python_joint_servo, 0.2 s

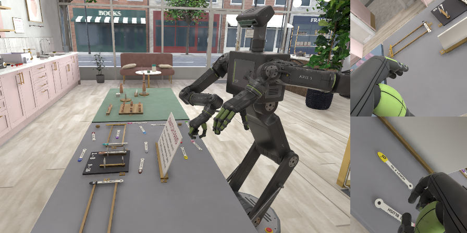R joints 45 22 -88 123 9 -102 91, 343 -14 43, 0 0 -100, 100 -3 0, 9, tips 17 30 107, 18 64 107, 7 44 74, -10 40 66, -22 39 59. L joints 97 88 -89 119 81 -62 23, 430 371 260, 0 0 -100, -98 19 0, 96, tips 15 12 123, 21 -106 124, 4 -106 125, -13 -107 122, -28 -104 102. Torso joints 458. Base. Camera 928 999 561, -39 -87 -32, -92 40 2
right.servo_j([0.789, 0.385, -1.529, 2.152, 0.157, -1.782, 1.586])
right.gripper.move(0.009)
right.move_thumb(0.017, 0.030, 0.107)
right.move_index(0.018, 0.064, 0.107)
right.move_middle(0.007, 0.044, 0.074)
right.move_ring(-0.010, 0.040, 0.066)
right.move_little(-0.022, 0.039, 0.059)
left.servo_j([1.690, 1.543, -1.552, 2.079, 1.407, -1.083, 0.395])
left.gripper.move(0.096)
left.move_thumb(0.015, 0.012, 0.123)
left.move_index(0.021, -0.106, 0.124)
left.move_middle(0.004, -0.106, 0.125)
left.move_ring(-0.013, -0.107, 0.122)
left.move_little(-0.028, -0.104, 0.102)
torso.move(0.458)
base.move(0.000, 0.000, 0.000)

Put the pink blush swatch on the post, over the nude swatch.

right.servo_j([0.772, 0.308, -1.517, 2.092, 0.143, -1.833, 1.615])
right.move_thumb(0.018, 0.030, 0.107)
right.move_little(-0.021, 0.039, 0.059)
left.servo_j([1.691, 1.541, -1.551, 2.082, 1.405, -1.085, 0.398])
